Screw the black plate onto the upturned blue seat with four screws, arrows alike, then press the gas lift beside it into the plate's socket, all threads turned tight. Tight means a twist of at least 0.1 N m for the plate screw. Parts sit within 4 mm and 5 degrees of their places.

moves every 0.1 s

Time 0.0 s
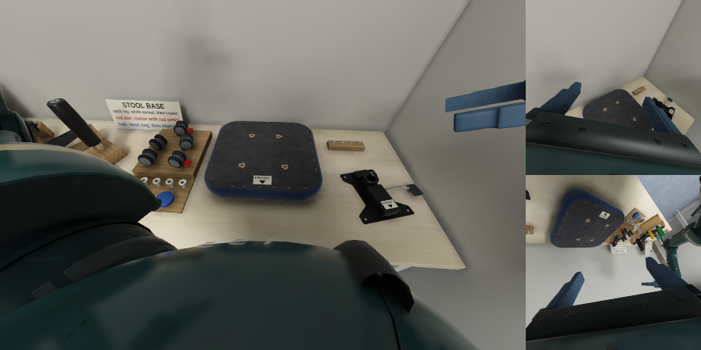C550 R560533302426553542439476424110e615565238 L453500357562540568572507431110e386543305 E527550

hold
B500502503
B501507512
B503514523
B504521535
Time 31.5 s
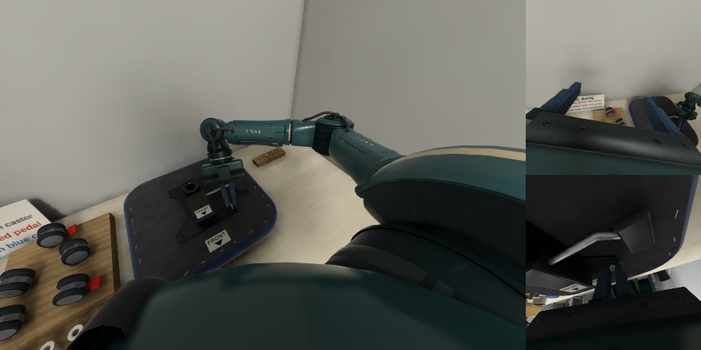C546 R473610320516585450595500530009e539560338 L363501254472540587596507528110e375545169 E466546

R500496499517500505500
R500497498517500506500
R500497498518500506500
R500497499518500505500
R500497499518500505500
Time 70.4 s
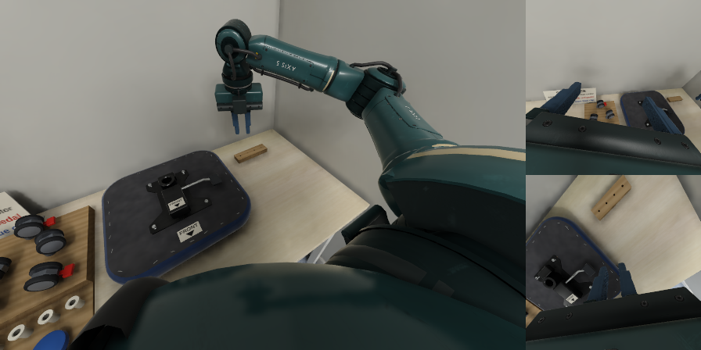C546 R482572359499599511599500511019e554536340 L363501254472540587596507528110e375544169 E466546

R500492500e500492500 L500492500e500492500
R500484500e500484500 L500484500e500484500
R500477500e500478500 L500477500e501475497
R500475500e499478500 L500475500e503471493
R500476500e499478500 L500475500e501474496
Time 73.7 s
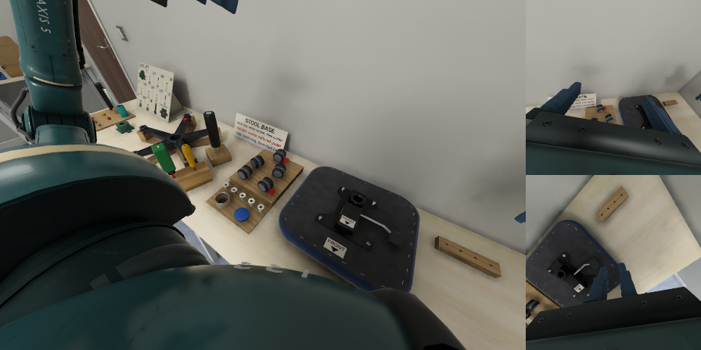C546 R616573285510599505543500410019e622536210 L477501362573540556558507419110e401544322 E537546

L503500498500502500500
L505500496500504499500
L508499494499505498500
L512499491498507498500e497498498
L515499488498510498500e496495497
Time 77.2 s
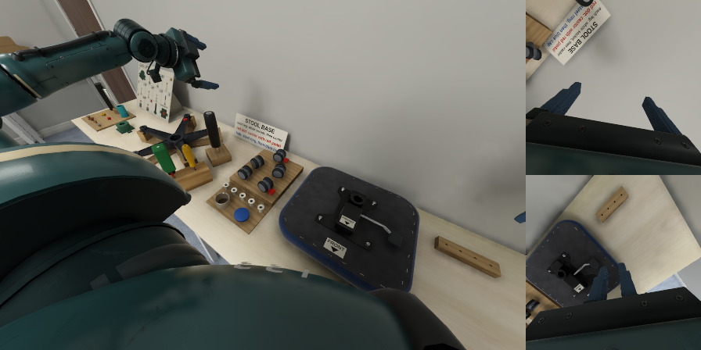C546 R616573285510599505543500410019e622536210 L453542406544547577470427561110e387527303 E537546

L439560477465486506500e493492483
L435548472468486506500e493492482
L438538468471487505500e494490482
L445530465474489503500e495490483
L452524463476490502500e495494483
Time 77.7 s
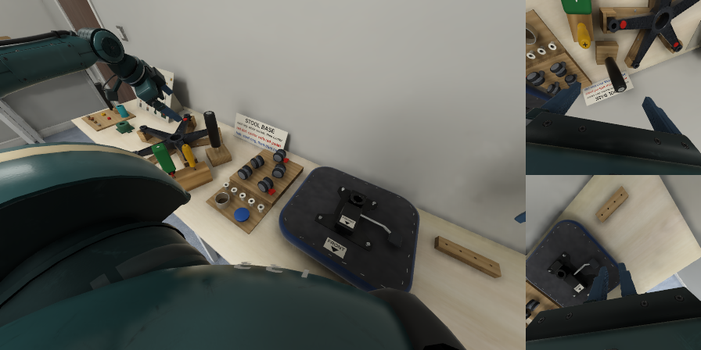C546 R616573286510599505543500410019e622536210 L421565389524584548458464583110e383522293 E537546

L459517463479491500500
L466513465481493499500
L473509468483494499500
L478506472486495499500
L483504476489496498500
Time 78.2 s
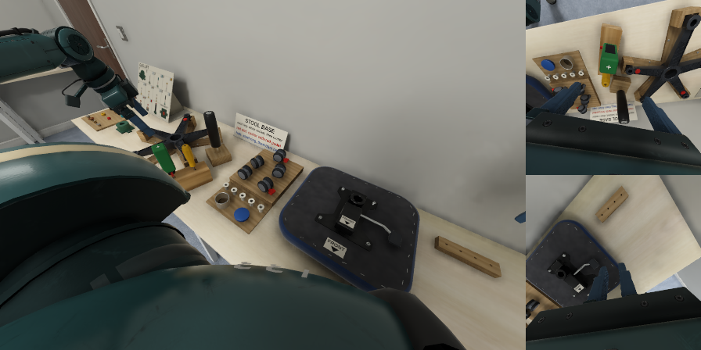C546 R616573285510599505543500410019e622536210 L406570372522595523447491584110e381519286 E537546

L487502480491497498500
L491501486493498499500
L495501492496499500500
L498501496498500500500
hold
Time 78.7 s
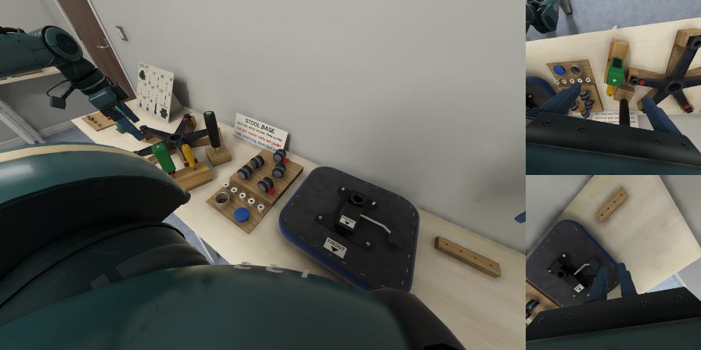C546 R616573286510599505543500410019e622536210 L402571367523596515445500584110e381518284 E537546

hold
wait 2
L500511500500500500460
L500523500
L500531500
L500532500
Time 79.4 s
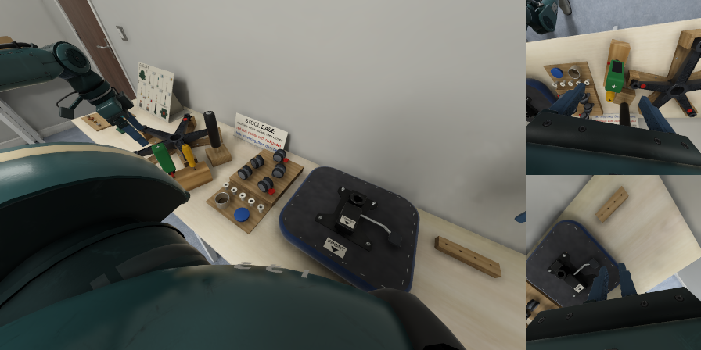C546 R616573285510599505543500410019e622536210 L402579367523596515445500584091e381519284 E537546

L500526500
L500517500
L500508500
L500503500
hold
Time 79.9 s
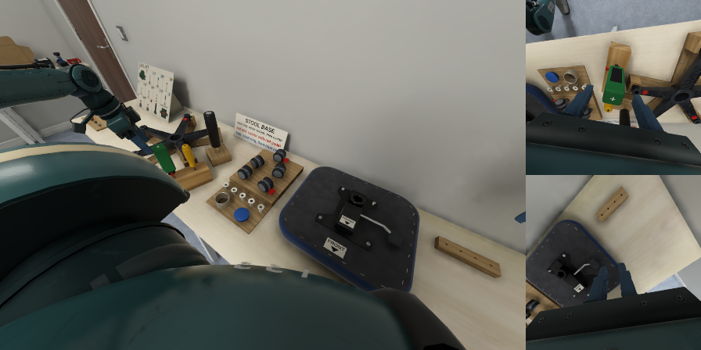C546 R616573285510599505543500410019e622536210 L402587367523596515445500584070e381520285 E537546

hold
hold
L504509504
L508519507501499500500
L510527509
L510528509501500500493
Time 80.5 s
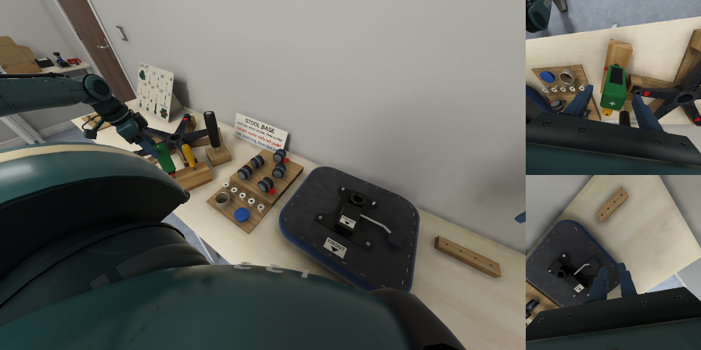C546 R616573285510599505543500410019e622536210 L405594369523596516445499583070e381522289 E537546

L508528508501500500500
L507526506501500500490
L505520504
L504514503
L501508501
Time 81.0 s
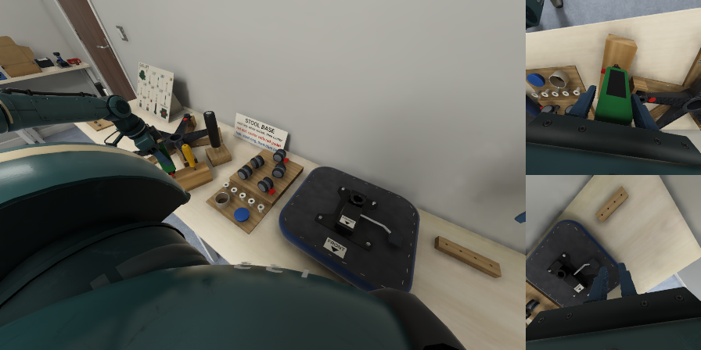C546 R616573285510599505543500410019e622536210 L409606372523596517445498583060e383525294 E537546

hold
L500500500
L500499500500500500470
hold
L500500500
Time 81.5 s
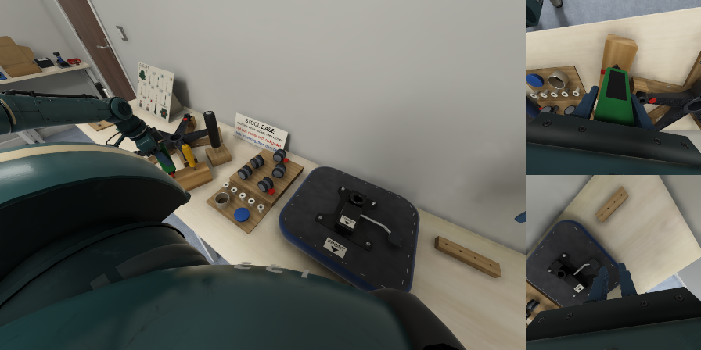C546 R616573285510599505543500410019e622536210 L409606372523596517445498583048e383526295 E537546

hold
hold
hold
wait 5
L500500501
hold
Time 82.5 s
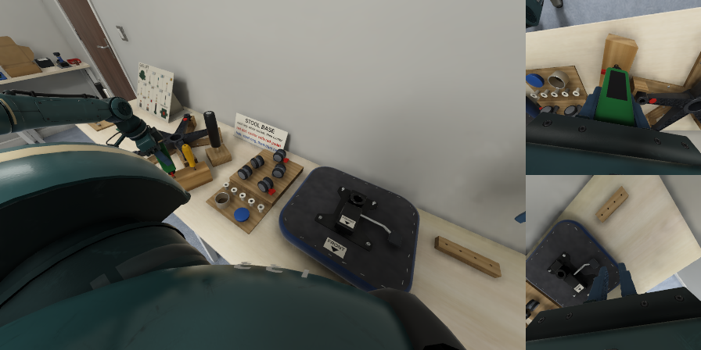C546 R616573286510599505543500410019e622536210 L409606373523596517445499583042e383526295 E537546

hold
hold
L500487500
L500474501
L500464501
L500461500
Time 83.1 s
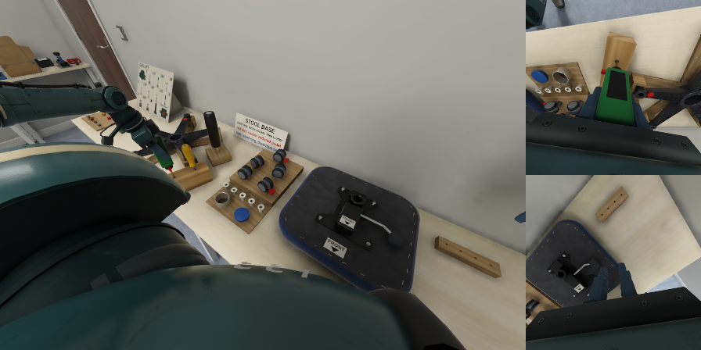C546 R616573285510599505543500410019e622536210 L409598373523596517445499583042e383524293 E537546

L502464499e497498491
L507471498
L521481493500502500500
L535489487499505501500
L546495483499507501500
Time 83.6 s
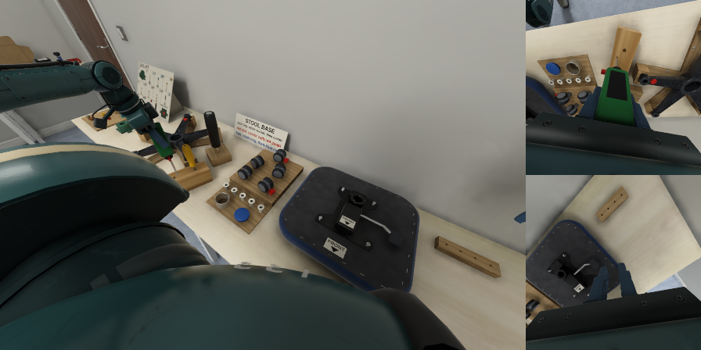C546 R616573285510599505543500410019e622536210 L417585370523596516447498585042e382523290 E537546

L552498482500507500500
L554500481500507500500
L554501481499507500500
L554501481499507500500
L554501481500507500500
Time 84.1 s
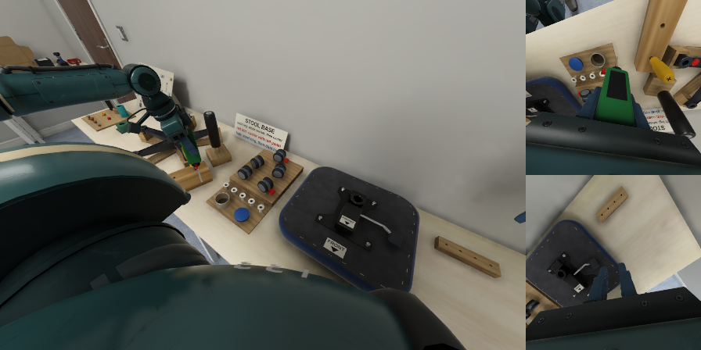C546 R616573285510599505543500410019e622536210 L445585360524596512459499591042e384524296 E537546

L554501480500507500500
L554501480499507500500
L554500481499507500500
L553500481499507500500
L554501481500507499500
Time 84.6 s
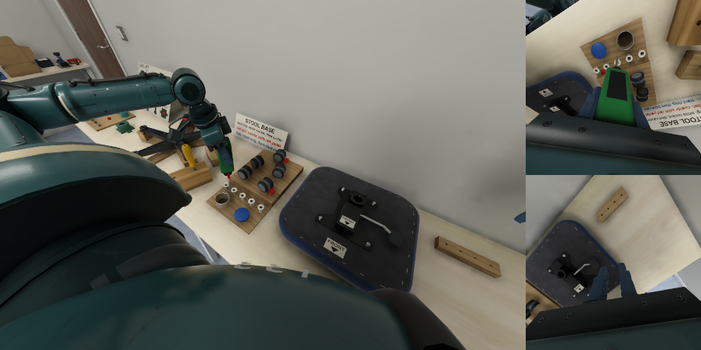C546 R616573285510599505543500410019e622536210 L474586350524597508471499596042e392535313 E537546

L554501481500507499500
L554500481500507499500e541530537
L554500481500507500500e547526536
L554501481500508500500
L554501481499507499500
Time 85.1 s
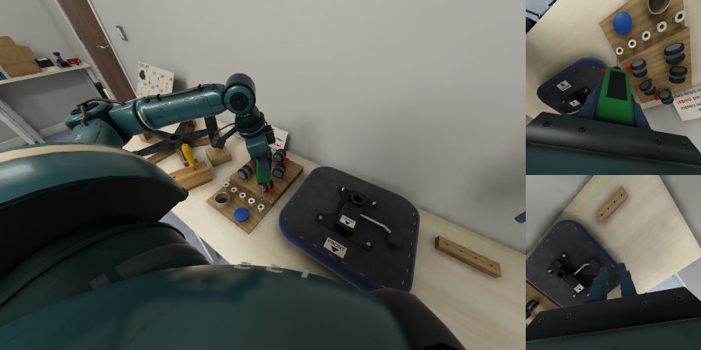C546 R616572285510599505543500410019e622536210 L503586339526597505484499599042e415549332 E537546

L553500481499507499500
L553500481500507499500
L554501481500507499500
L554500481500507499500
L551500482500507499500
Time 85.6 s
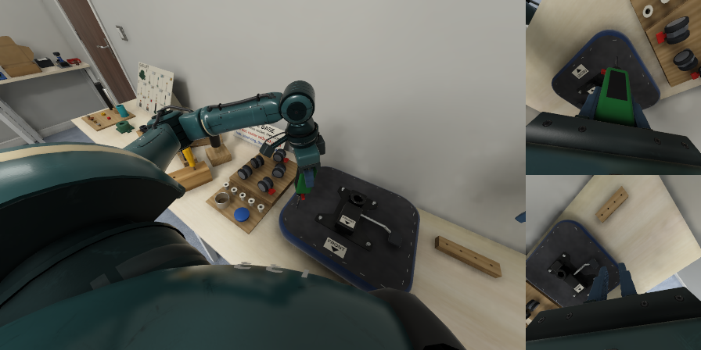C546 R616572285510599505543500410019e622536210 L531587329527596501496500600042e446557340 E537546

L545500484500506499500
L534500488500504499500
L522499492500503499500
L510499496
hold
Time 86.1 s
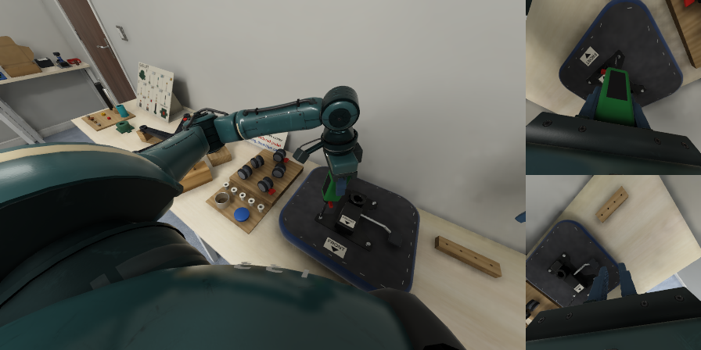C546 R616572285510599505543500410019e622536210 L547588324528596499504500600042e462558340 E537546

L500499500500500500500
hold
hold
L501503503
L502506505501500499500
L502508503
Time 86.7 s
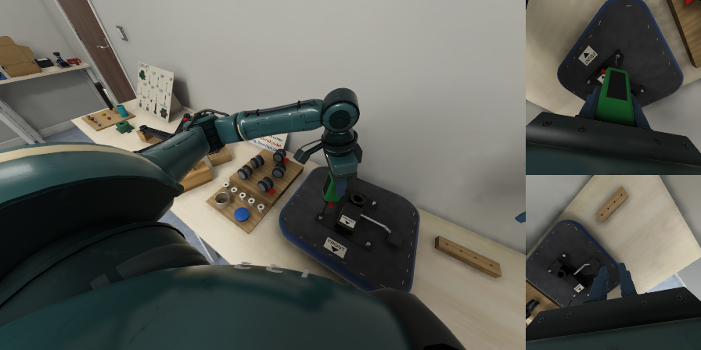C546 R616572285510599505543500410019e622536210 L548589325528596499504500600042e462559340 E537546

L500507501
L500507500
L500510500
hold
L500510501
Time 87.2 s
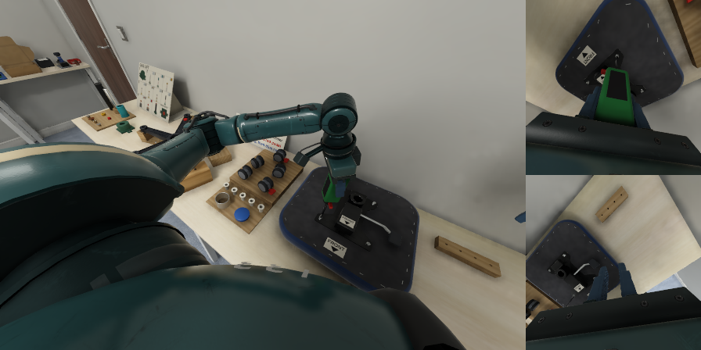C546 R616572286510599505543500410019e622536211 L548591325528596500504499600042e462560340 E537546

hold
hold
hold
L500510501
hold
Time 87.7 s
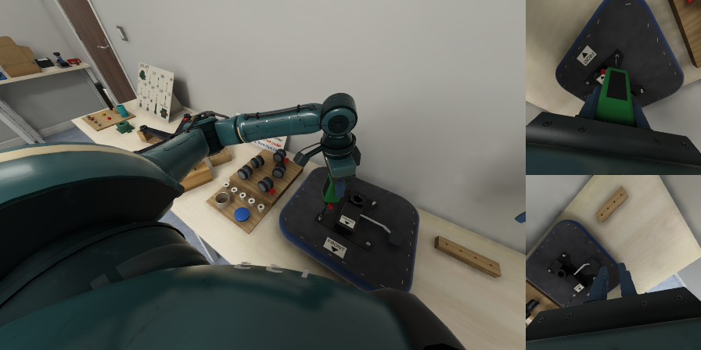C546 R616572286510599505543500410019e622536211 L548591325528596499504500600042e462560340 E537546

L500510501
hold
L500510500
hold
L500510501
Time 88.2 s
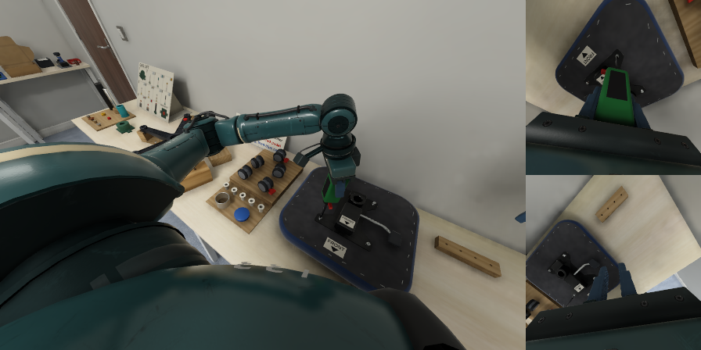C546 R616572286510599505543500410019e622536211 L548591325528596500503499600042e462560340 E537546

L500510501
hold
hold
L500510501
hold
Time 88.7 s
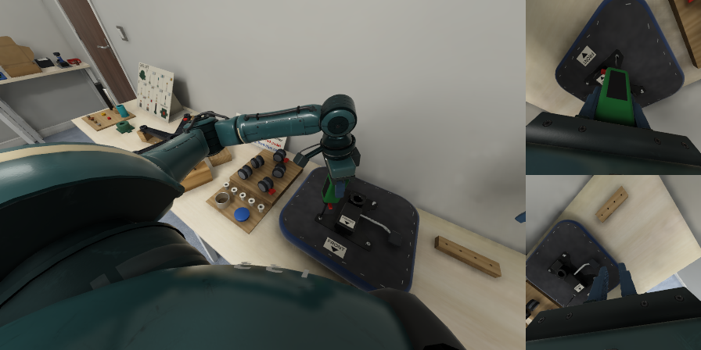C546 R616572286510599505543500410019e622536211 L548591325528596499504500600042e462560340 E537546

L500510500
hold
L500510501
L500510501
hold
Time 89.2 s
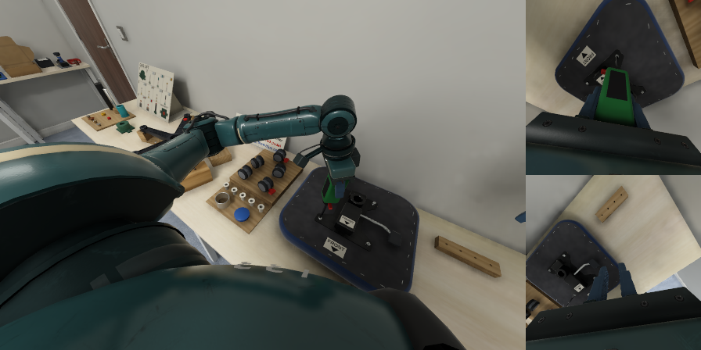C546 R616572286510599505543500410019e622536211 L548592325528596499504500600042e462560340 E537546

L500510500
hold
L500511501
hold
hold
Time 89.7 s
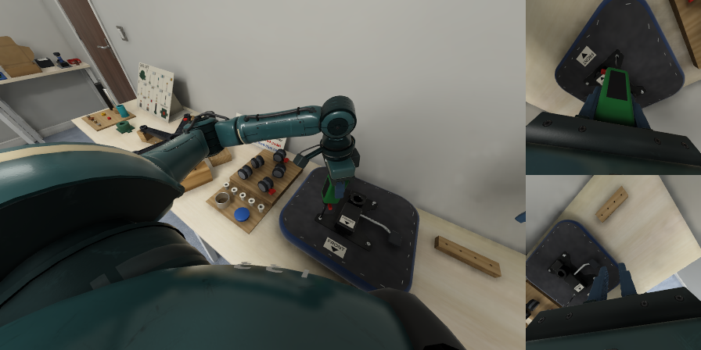C546 R616572286510599505543500410019e622536211 L548592325528596499504500600042e462561340 E537546

hold
hold
L500510500
hold
L500510501
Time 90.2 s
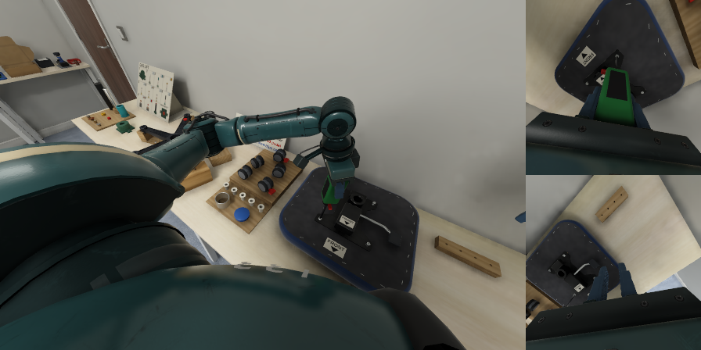C546 R616572286510599505543500410019e622536211 L548592325528596500504499600042e462561340 E537546

L500510501
hold
hold
L500509501
hold
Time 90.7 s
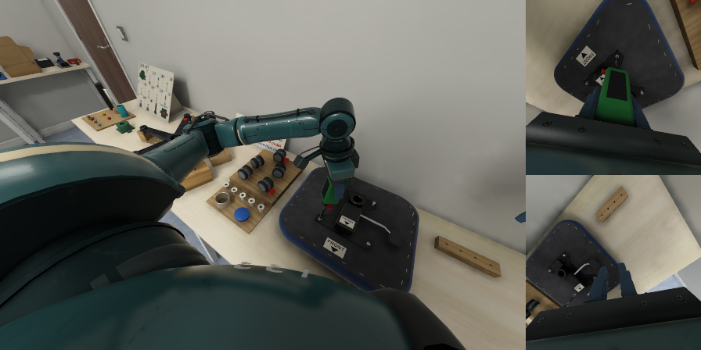C546 R616572286510599505543500410019e622536211 L548593325528596500502500600042e462561340 E537546

hold
hold
hold
hold
L500505500500501500500
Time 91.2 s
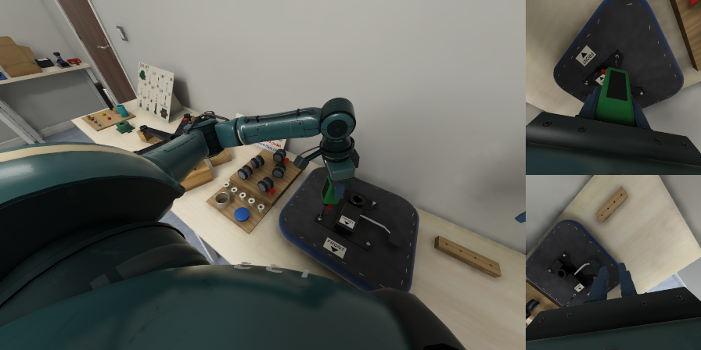C546 R616572286510599505543500410019e622536211 L548593325528596500501500600042e462561340 E537546

L500500500500500500500
L500495500
L500491501
L502486503
L506481506
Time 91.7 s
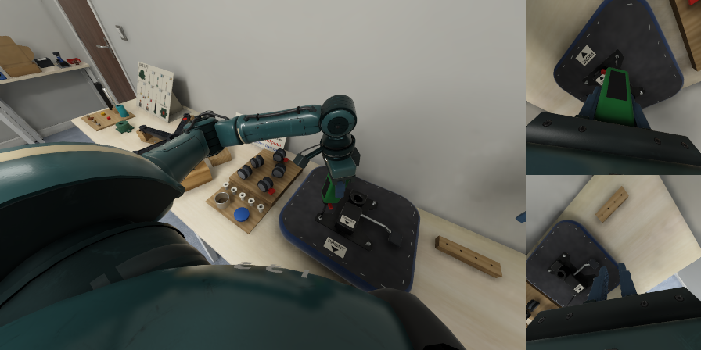C546 R616572285510599505543500410019e622536210 L548591325528596499501501600042e462560339 E537546

L515481516
L523493524e517489500
L530498532
L534499535501501500500
L535500537
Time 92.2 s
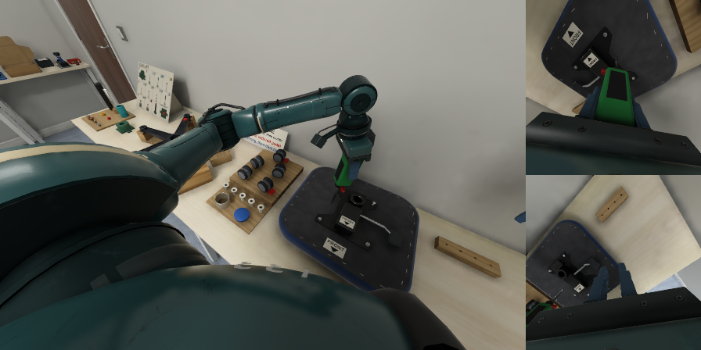C546 R616573285510599505543500410019e622536210 L561587339528596499502500600042e473555339 E537546

L534500537
L531500534500501499500
L528500529
L521499521
L513499513
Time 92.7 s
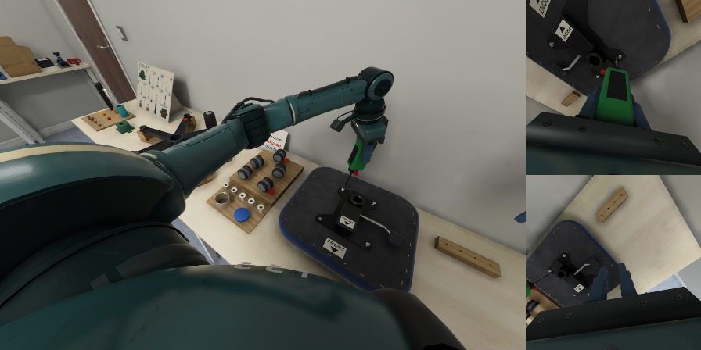C546 R616573285510599505543500410019e622536210 L576587355528596499504500600042e490550333 E537546

L506499507
hold
hold
hold
hold
L499504500
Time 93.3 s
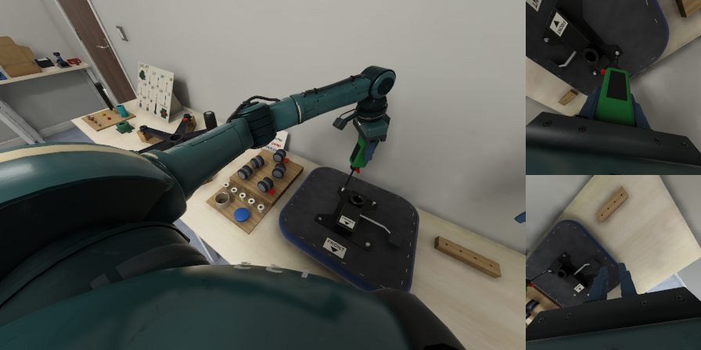C546 R616573285510599505543500410019e622536210 L578587356529596499503500600042e492549332 E537546

L498508499
L498509499
L499506500
L500506500
L500506500
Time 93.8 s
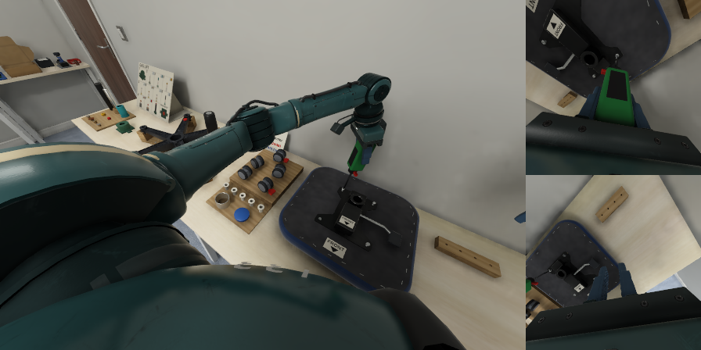C546 R616573286510599505543500410019e622536211 L577591356528596499503500600042e492551333 E537546

L500508500
L501509500
L501510500
hold
hold
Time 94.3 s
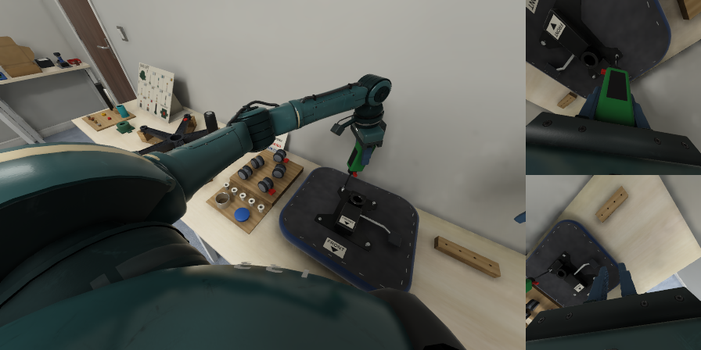C546 R616573286510599505543500410019e622536211 L577591356528596499503500600042e492551333 E537546

L501510501
L501511501
hold
hold
hold
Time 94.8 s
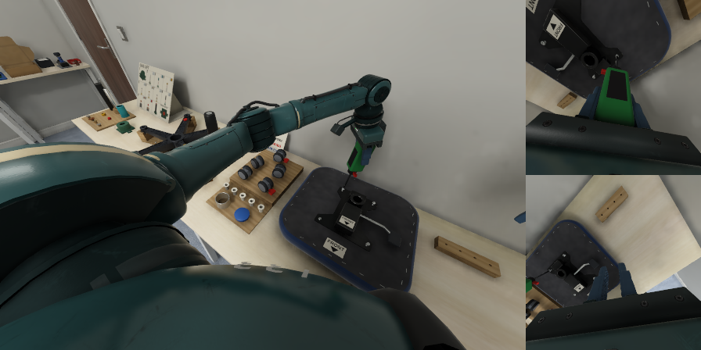C546 R616573286510599505543500410019e622536211 L577591357528596499503500600042e492551333 E537546

hold
L501511501
hold
hold
hold
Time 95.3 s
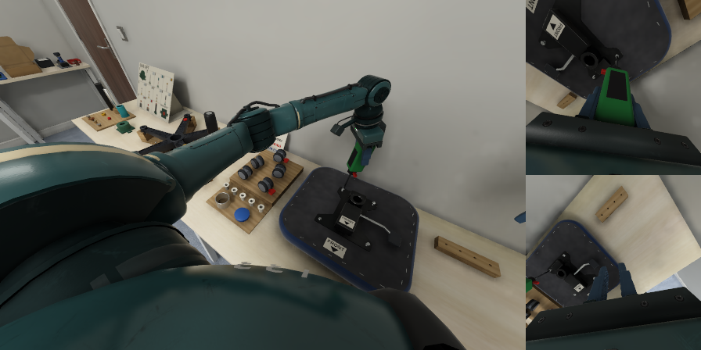C546 R616573286510599505543500410019e622536211 L577592357528596499503500600042e492551333 E537546

hold
hold
L501510500
hold
L501510501
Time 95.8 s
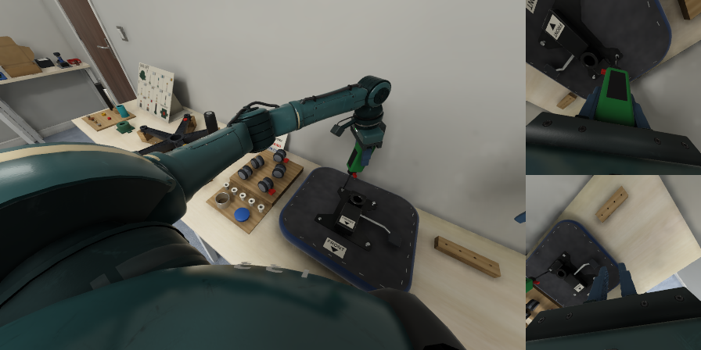C546 R616573286510599505543500410019e622536211 L577592356528596499503500600042e492551333 E537546

L501510501
hold
L501510500
hold
L501510501
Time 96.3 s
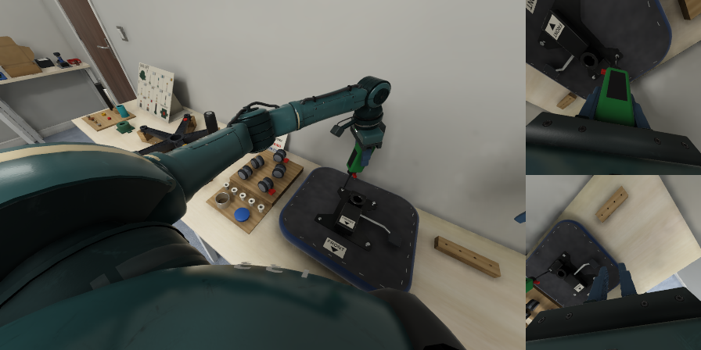C546 R616573286510599505543500410019e622536211 L577592356528596500503500600042e492552333 E537546

L501510501
hold
L501510500
hold
L501510501
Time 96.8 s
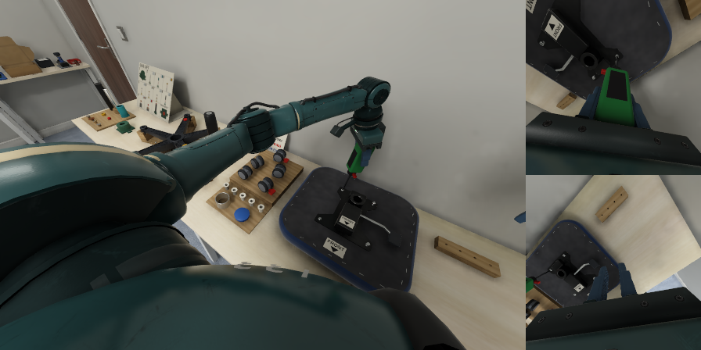C546 R616573286510599505543500410019e622536211 L577592356528596500503499600042e492552333 E537546

L501510501
hold
L501510500
L501510501
L501510501
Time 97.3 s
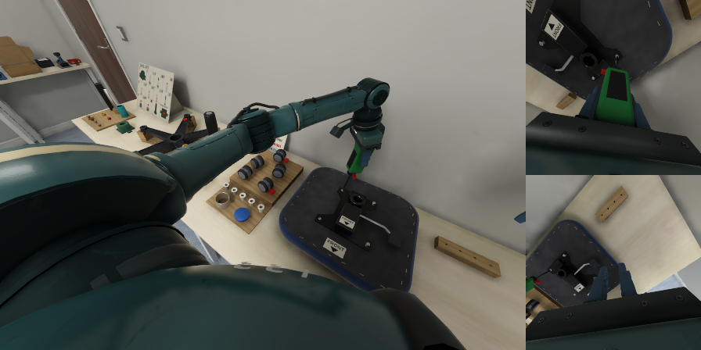C546 R616573286510599505543500410019e622536211 L577593357528596499503500600042e492552333 E537546

hold
L501510500
hold
hold
hold
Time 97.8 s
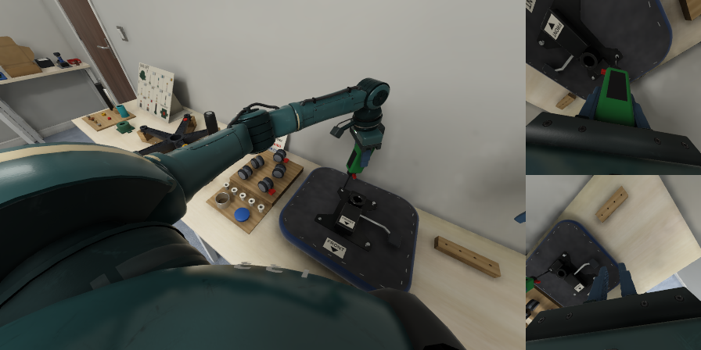C546 R616573286510599505543500410019e622536211 L577593357528596500503500600042e492552333 E537546

hold
hold
L500511501
hold
hold
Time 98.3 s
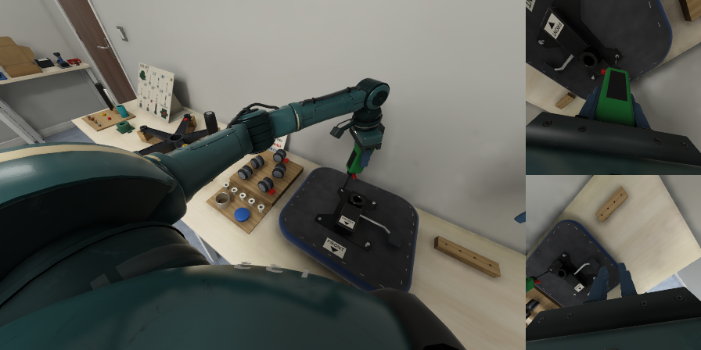C546 R616573286510599505543500410019e622536211 L577593357528596500502500600042e492552333 E537546

hold
L501505500500500500500
L500500500501499500500
L500495500
L500491501
L502485500
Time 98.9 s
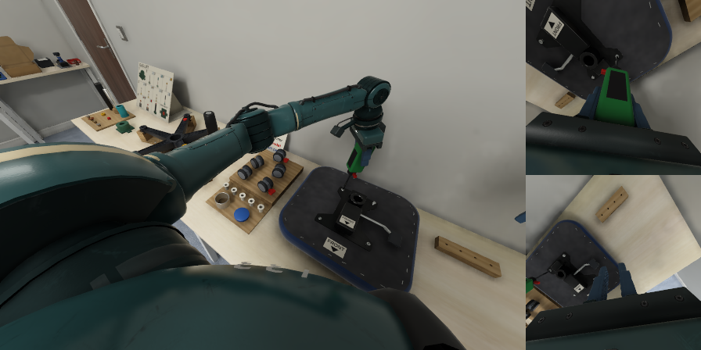C546 R616573285510599505543500410019e622536210 L577592356528596500501500600042e491552332 E537546

L505481497
L514484489e512488494
L523488483e521487489
L532491478500501500500e529488481
L536494475e534488475
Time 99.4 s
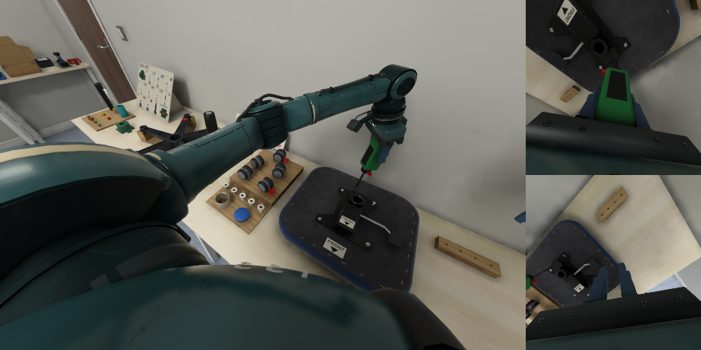C546 R616573285510599505543500410019e622536210 L586585350528596500502499600042e500546328 E537546

L535500475500501499500
L530505479
L521507485500501500500
L514505490
L507503495
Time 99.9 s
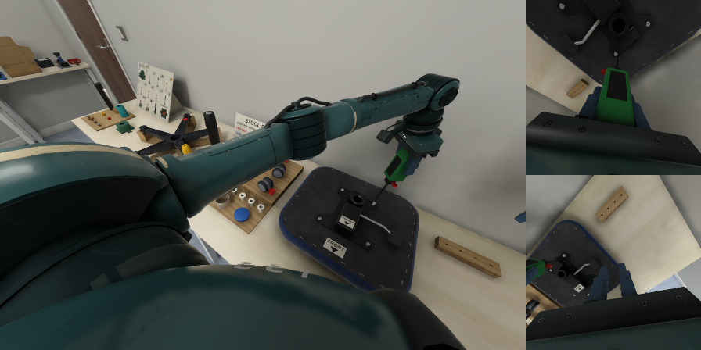C546 R616573286510599505543500410019e622536210 L600587340528596500503499600042e514542315 E537546

L502500499
hold
hold
hold
hold
L497503499501500499500
